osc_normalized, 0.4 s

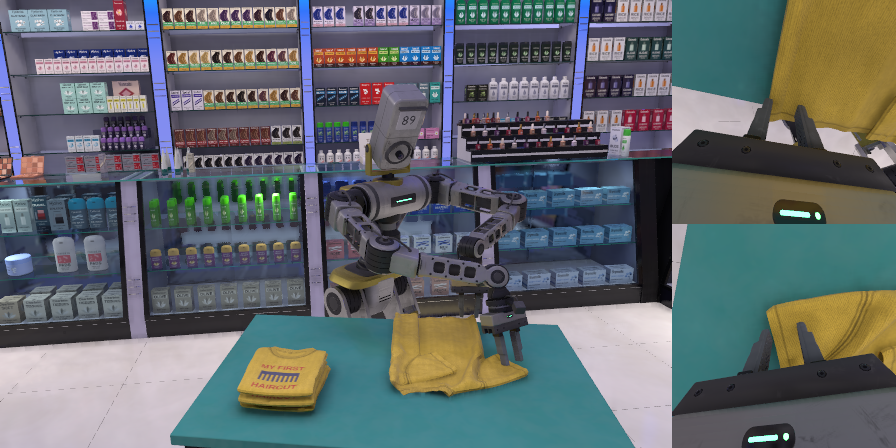R 615 -151 34, 33 -8 -94, -23 -97 0, 36. L 379 1 35, 0 0 -100, -75 -67 0, 32. Base. Camera 1229 -1220 679, -75 62 -24, 64 76 -3

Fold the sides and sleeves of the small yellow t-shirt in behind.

[-0.004, -0.022, -0.085, 0.000, 0.000, 0.000, 0.35, -0.002, -0.008, -0.088, 0.000, 0.000, 0.000, 0.41, 0.000, 0.000, 0.000]
